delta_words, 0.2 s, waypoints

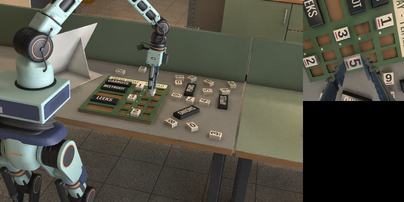R 44 773 1672, -8 100 -2, 26 4 96, 43. Base. Camera 850, 3 45 89, 100 -6 0

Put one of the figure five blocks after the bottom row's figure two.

R left 13 up 6 near 99 tipaway 0 close 9 B499500500
